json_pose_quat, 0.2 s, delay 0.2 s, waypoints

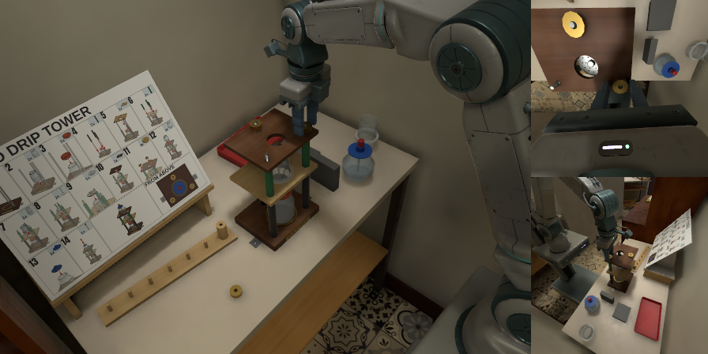R 569 -55 286, 0 1 -100, 13 -99 -1, 37. Camera 88 473 844, 54 -46 -70, -69 -72 -7
{"arm": {"position": [0.569, -0.055, 0.286], "rotation": [0.005, -0.998, -0.063, -0.001], "gripper": 0.037}}

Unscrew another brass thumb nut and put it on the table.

{"arm": {"position": [0.570, -0.057, 0.284], "rotation": [0.005, -0.990, 0.144, 0.002]}}
